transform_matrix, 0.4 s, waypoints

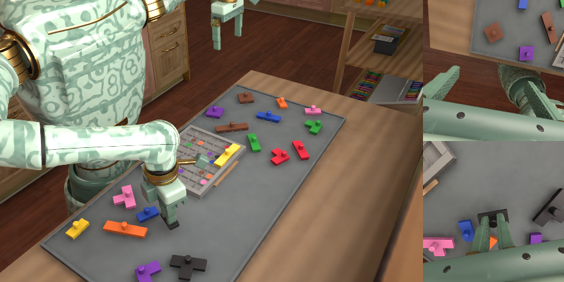R 524 -202 857, 0 0 -100, 93 -36 0, 13. L 321 351 1022, 0 0 -100, 0 -100 0, 110. Base. Camera 929 -578 1491, -47 63 -62, 82 57 -3
right matrix: 0.363 0.932 0.001 0.524 0.932 -0.363 0.000 -0.202 0.000 0.001 -1.000 0.857; gripper: 0.013
left matrix: 1.000 0.001 -0.001 0.321 0.001 -1.000 0.000 0.351 -0.001 0.000 -1.000 1.022; gripper: 0.110
base: 0.000 0.000 0.000

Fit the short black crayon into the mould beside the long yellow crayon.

right matrix: 0.640 0.768 -0.006 0.512 0.768 -0.640 -0.003 -0.127 -0.006 -0.003 -1.000 0.889; gripper: 0.010
left matrix: 1.000 0.001 0.000 0.321 0.001 -1.000 0.000 0.351 0.000 0.000 -1.000 1.022
